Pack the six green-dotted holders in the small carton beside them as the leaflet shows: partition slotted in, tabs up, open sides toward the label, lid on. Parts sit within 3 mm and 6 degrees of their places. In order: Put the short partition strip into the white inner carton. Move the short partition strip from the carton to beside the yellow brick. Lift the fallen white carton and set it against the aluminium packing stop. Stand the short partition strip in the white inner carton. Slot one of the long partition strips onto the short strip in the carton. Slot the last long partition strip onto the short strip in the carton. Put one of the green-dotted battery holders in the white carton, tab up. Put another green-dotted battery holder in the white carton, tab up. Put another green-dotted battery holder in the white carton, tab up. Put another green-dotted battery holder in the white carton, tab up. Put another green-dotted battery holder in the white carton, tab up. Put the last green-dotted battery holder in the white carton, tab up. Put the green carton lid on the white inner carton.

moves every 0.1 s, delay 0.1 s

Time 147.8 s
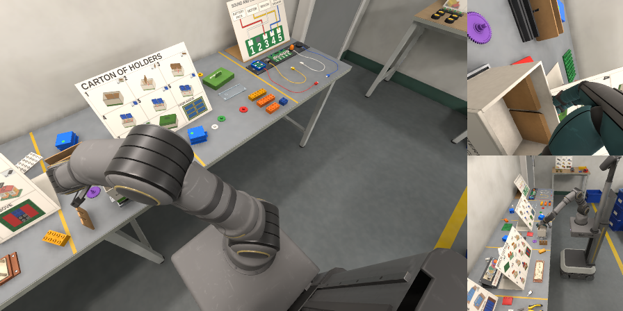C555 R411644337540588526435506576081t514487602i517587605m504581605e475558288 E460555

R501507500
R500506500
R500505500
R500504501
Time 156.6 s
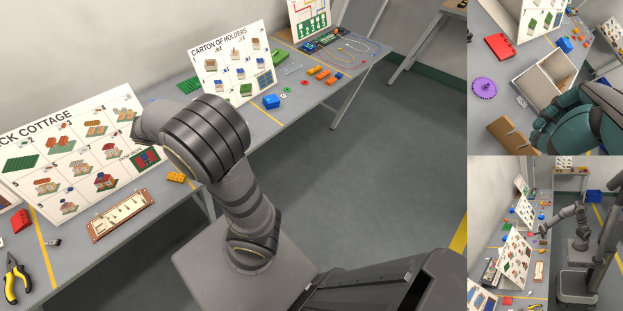C555 R466643357500600499575500566000t514536601i517546603m504549604e493550292 E460555

R502500501
hold
hold
hold
hold
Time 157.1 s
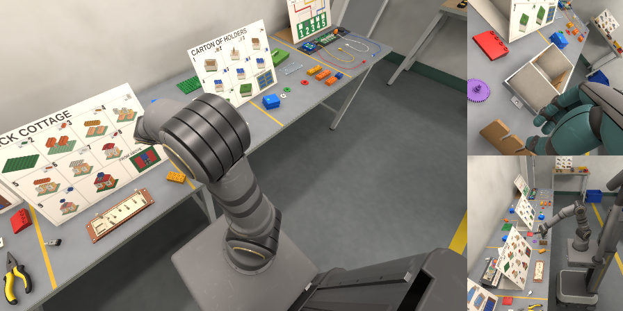C555 R467643357500600500576500565014t513526604i518552606m503553605e493550292 E460555

hold
R499500500
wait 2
R500500501
hold
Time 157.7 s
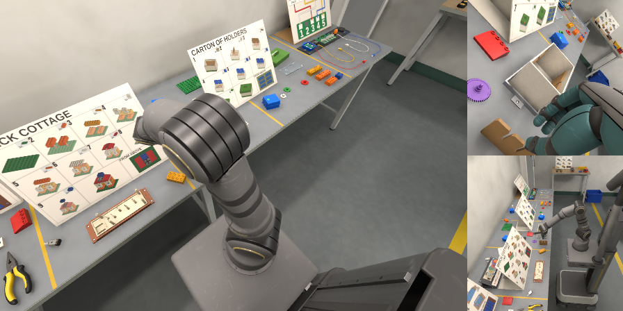C555 R466643357500600500576500565014t513526604i518552606m503553605e493550292 E460555

hold
R500514501
R501526502500499500500
R501530501
R500523501
R500514500
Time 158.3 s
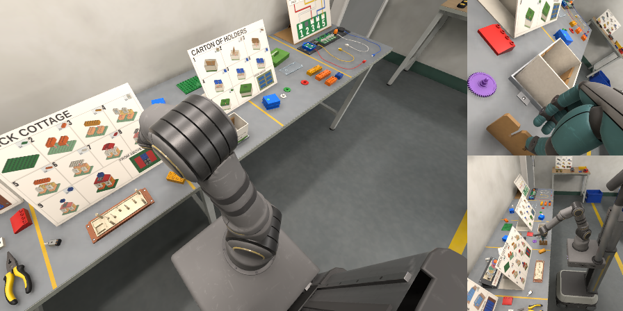C555 R467650357500600500575500566014t513526604i518552606m503553605e488552294 E460555

R500509501
hold
R501502501
hold
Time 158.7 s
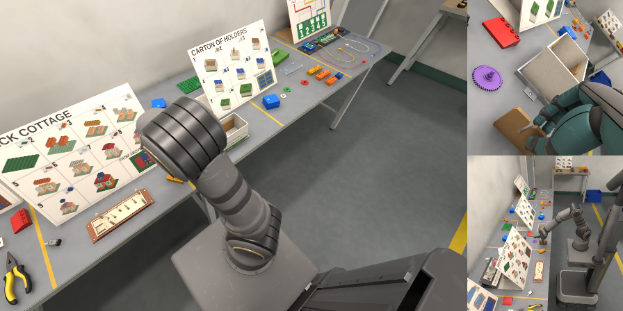C555 R467654357500600500575500566014t513526604i518552606m503553605e485553295 E460555

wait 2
Rt500503500i500497500m500498500
Rt500505500i500494500m500496500
Rm500496500
Rt500505500i500494500m500495500
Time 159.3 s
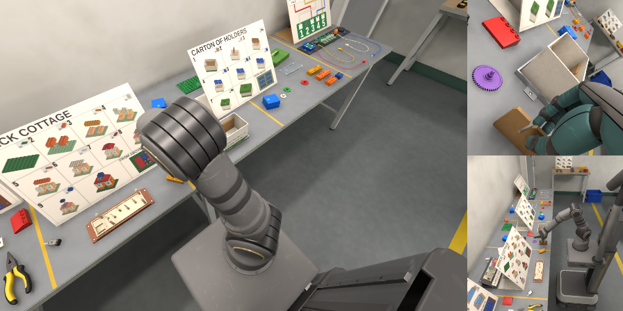C555 R467654357500600500575500566010t513528604i518550606m504551605e485553295 E460555

Rt500504500i500494500m500495500
Rt500504500m500495500
Rt500499500i500498499m500495500
Rt500504499i499496499m500500499
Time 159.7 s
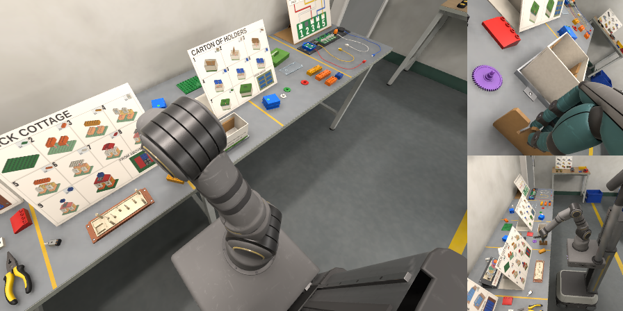C555 R467654357500600500575500566002t513531605i518545606m503545605e485553295 E460555

Rt500509497i499494498m500500499
hold
Ri500493497m500498499
hold
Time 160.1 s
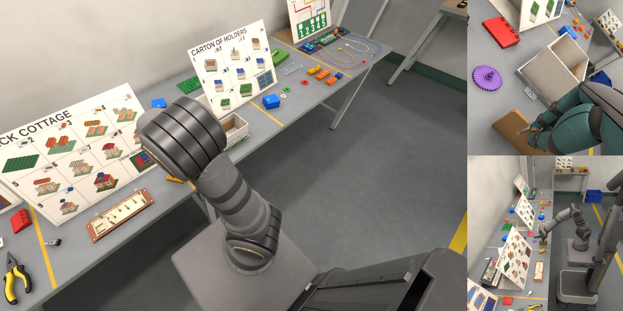C555 R467654357500600500575500566001t513532605i518544606m503546605e485553295 E460555

R500499500i499494498
R500491500t501508497
R500482500
R500472501
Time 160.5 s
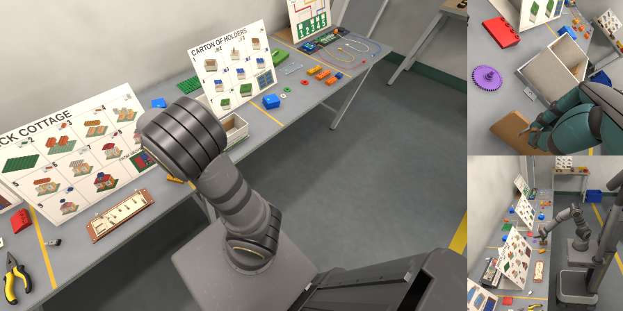C555 R467653357500600500575500566000t512532605i518544606m503546605e486553294 E460555

R500464501
R502453504
R507445509
R519447522
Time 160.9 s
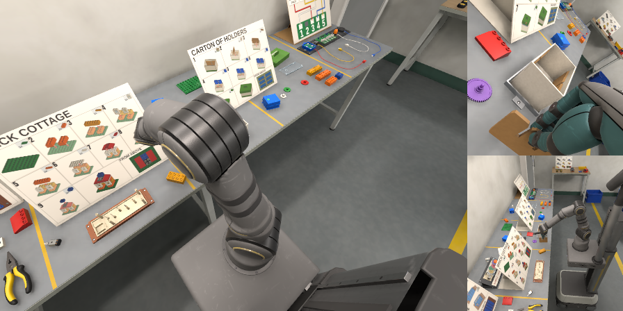C555 R467641357500600500575500566000t512532604i517544606m503546605e494550292 E460555

R532457536
R542472548
R546485554500501500500
R547500553
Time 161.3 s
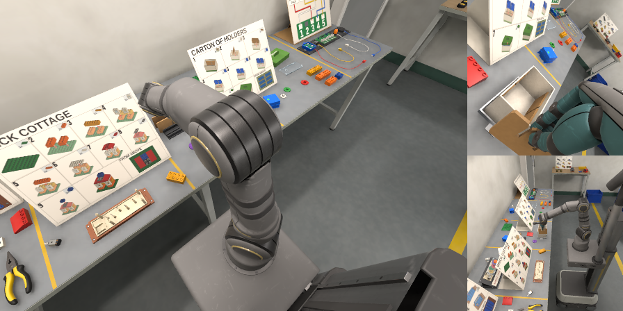C555 R476625368500600500575500566000t512532604i517544606m503546605e502548291 E460555

R544511550
R536516540
R526516530
R514511517
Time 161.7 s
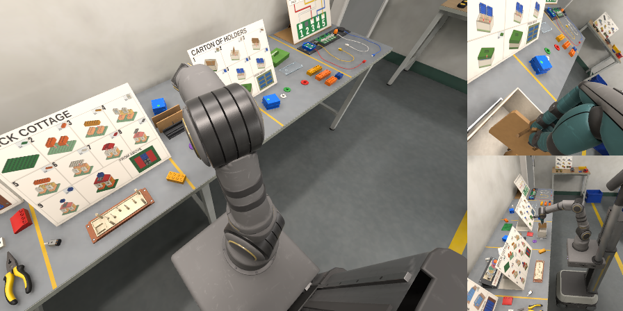C555 R491627385500600499576501565000t512532604i517544606m503546605e497550298 E460555

hold
hold
hold
R500505501504504497500
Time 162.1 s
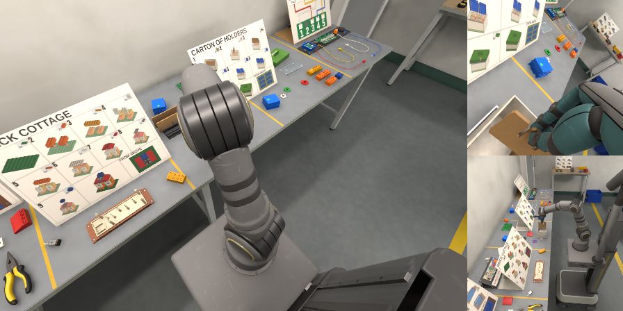C555 R495629390500600500576500565000t512532604i517544606m503546605e495551301 E460555

R500510502508508495500
R500515502507508495500
R500517501
R501517501t502508498
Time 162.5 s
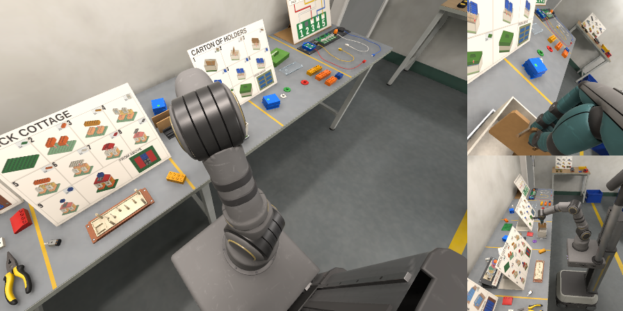C555 R495633390505600507580492559000t512532604i517544606m503546605e491553302 E460555

R500516500
R500511500
R500506500
hold
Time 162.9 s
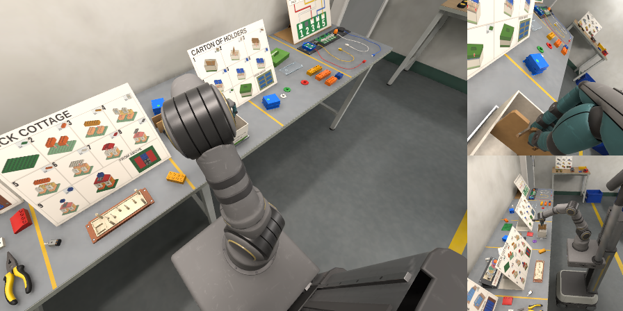C555 R495638390505600507581492558000t513532605i517544606m503546605e489554303 E460555

hold
hold
R500500500500499500500
R500501500
R500503500500499501500
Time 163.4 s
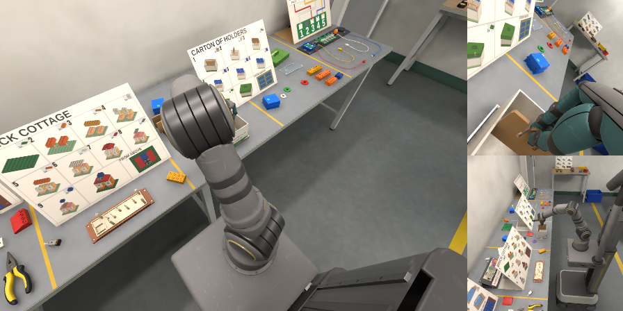C555 R495639390505600507580492559000t513532605i517544606m503546605e489554304 E460555

R500504501
R500504501
hold
hold
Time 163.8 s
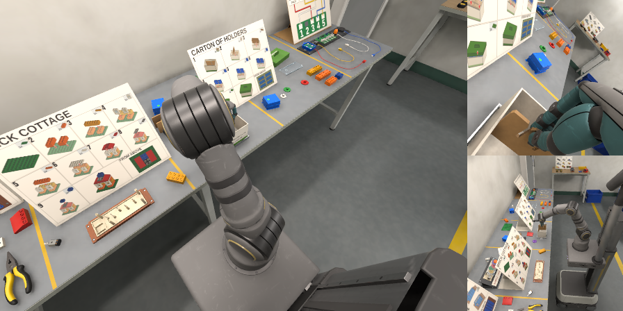C555 R495640390504600507580493559000t513532605i517544606m503546605e489554304 E460555

hold
R501505500
R501511500501499500500
R501518500
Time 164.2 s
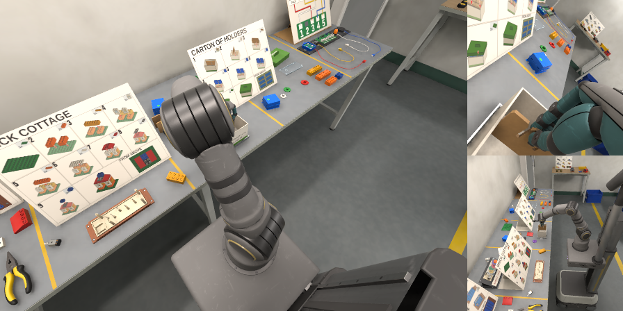C555 R495640390504600507580493559000t513532605i517544606m503546605e489554304 E460555

R500523500
R500524500
R500521500
R500516500
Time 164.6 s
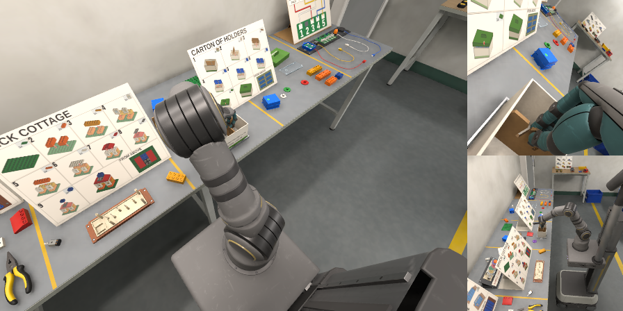C555 R495648390504600508580492560000t513532605i517544606m503546605e485557306 E460555

R500511500t501506498i500495498m500498499
R500506501t500502500i500498500m500499500
Rt500499500i500501500m500501500
Rt500499500m500502500
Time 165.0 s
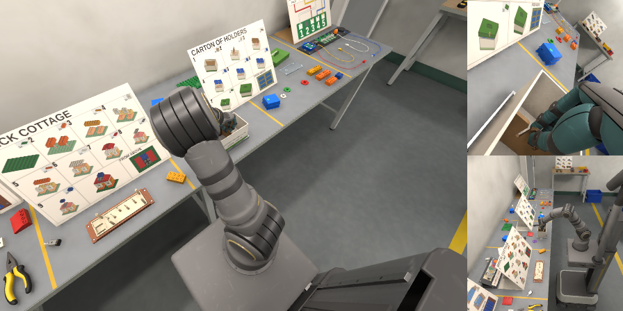C555 R495653390504600508580492560001t512531605i518545606m503546605e483559308 E460555

Rt500498500i499502500m500502500
Rt500498500i500502500m500503500
Rt500494500i500507500m500506500
Rt500496500i500508500m500505500
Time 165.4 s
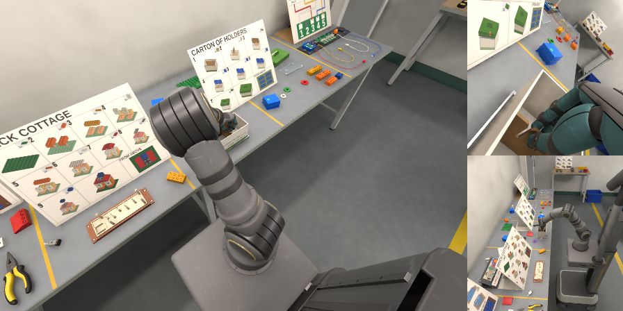C555 R495653390504600508580492560005t512530605i517546606m503548605e483559308 E460555

Ri500506499m500503500
hold
Ri501500499
hold
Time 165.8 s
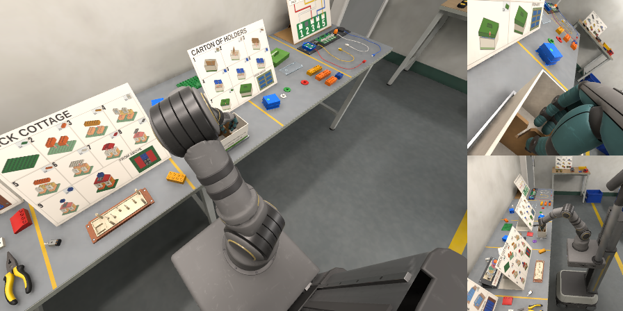C555 R495653390504600508580492560014t512526605i518553605m503553605e483559308 E460555

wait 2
R500498500
R500493500
R500486500
R501476500
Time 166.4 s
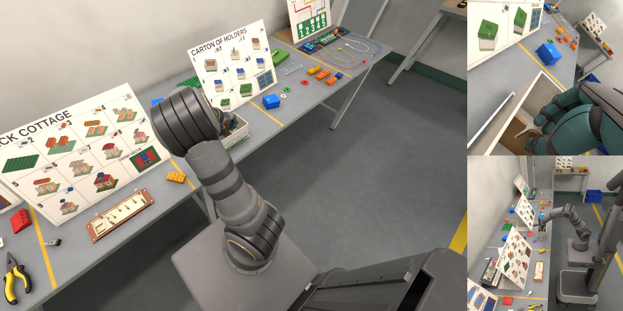C555 R495651390504600508580492560014t512526605i518553605m503553605e483559308 E460555

R500469501
R501467501
R500470500
R500480500
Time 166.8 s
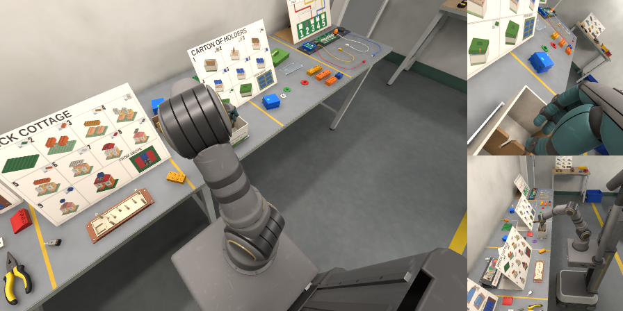C555 R495641390504600508580492560014t512526605i518553605m503553605e488555304 E460555

R500490500
hold
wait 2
Rt500499500i499502501
Rt500492501i499511502m501494495
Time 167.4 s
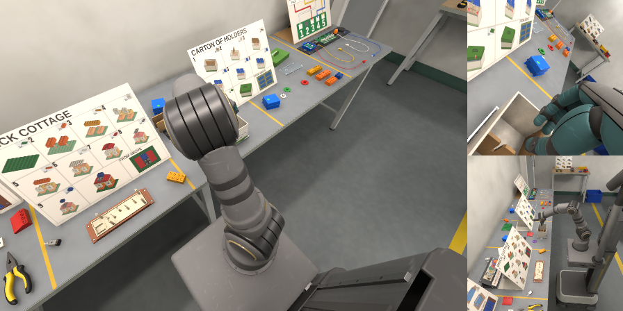C555 R495637390504600508580492560014t512526605i518553605m503553605e490553302 E460555

Rt500479501i497524502m501485480
Rt500469499i496531499m501485467
Rt501471497i496526496m501490467
Ri498515497m501499479
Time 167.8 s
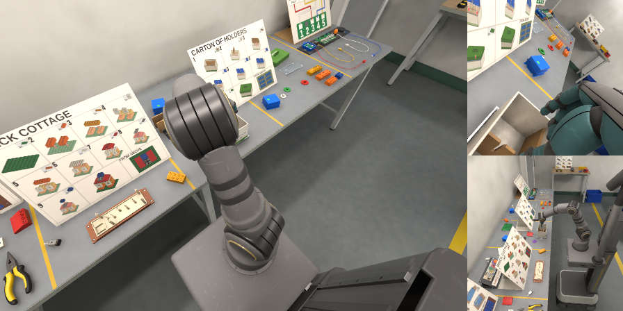C555 R495637390504600508580492560042t512503606i515579607m504537580e490553302 E460555

Ri499506498m501500489
Rt500496499m500500494
hold
hold
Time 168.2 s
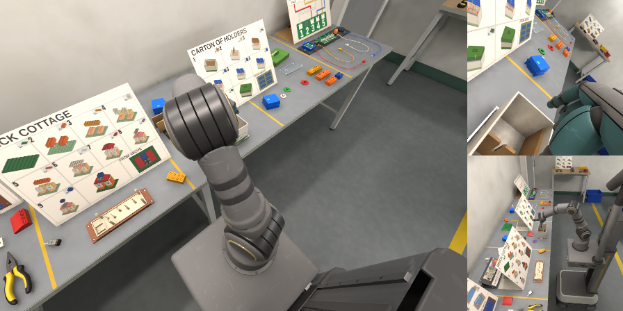C555 R495637390504600508580492560061t513490603i513589604m505537563e490553302 E460555

hold
R491494507499495500500t500511502i499494502
R480487515499489500500t500517502i499489502
R465479526499480500500t500516501i500489501
R454473533499474501500t500511500i500489500
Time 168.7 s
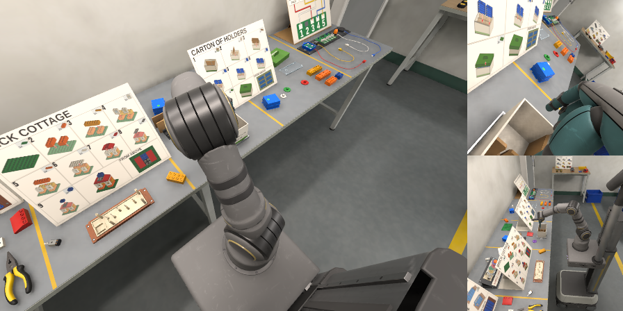C555 R491634393504600507575493566046t513500605i512582606m505536562e490553303 E460555

R447471536498468501500t500510499i500490499
R443473536498464501500t500512500i500489500
R443479533498462500500t500514500i500488500
R445485530499461500500i500488500
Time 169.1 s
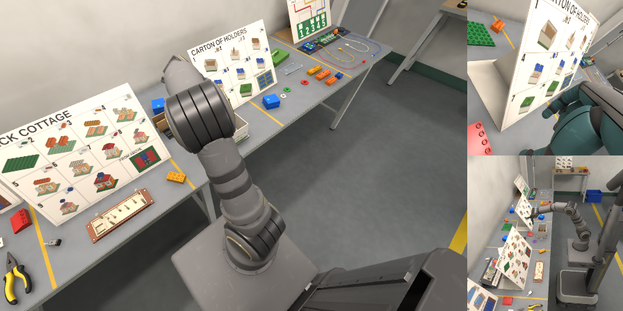C555 R472625405501600505543495590026t513514604i513569605m505536562e489555307 E460555

R449495523499460500500t500509500i500488500
R453504517499460501500t500500499i500495500
R456513510498460500500t500507498i501492498m500500499
R459520505498461500500t500501500i500498500m500500501
